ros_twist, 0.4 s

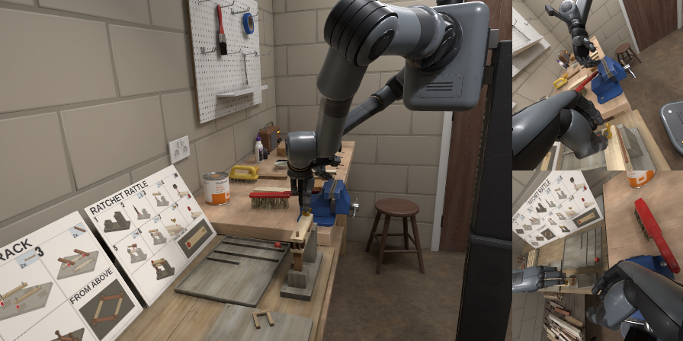R 365 31 209, -60 74 -29, 64 23 -73, 23, tips 17 27 123, 25 67 125, 6 67 124, -14 67 121. L 356 236 155, 0 1 -100, -46 89 1, 19, tips 17 -29 123, 25 -64 124, 6 -65 125, -13 -40 67. Base. Camera -35 1103 538, 52 -81 -28, -85 -53 -5

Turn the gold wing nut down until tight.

right_twist: {linear: {x: 0.000, y: 0.000, z: 0.000}, angular: {x: 0.00, y: 0.00, z: 0.00}}
right_gripper: {position: 0.024}
right_thumb: {thumb_x: 0.000, thumb_y: 0.000, thumb_z: 0.000}
right_index: {index_x: 0.000, index_y: 0.000, index_z: 0.000}
right_middle: {middle_x: 0.000, middle_y: 0.000, middle_z: 0.000}
right_ring: {ring_x: 0.000, ring_y: 0.000, ring_z: 0.000}
left_twist: {linear: {x: -0.003, y: 0.000, z: -0.010}, angular: {x: 0.01, y: 0.00, z: 0.34}}
left_gripper: {position: 0.019}
left_thumb: {thumb_x: 0.000, thumb_y: 0.000, thumb_z: 0.000}
left_index: {index_x: 0.000, index_y: 0.000, index_z: 0.000}
left_middle: {middle_x: 0.000, middle_y: 0.000, middle_z: 0.000}
left_ring: {ring_x: 0.000, ring_y: 0.000, ring_z: 0.000}
cmd_vel: {linear: {x: 0.000, y: 0.000}, angular: {z: 0.000}}
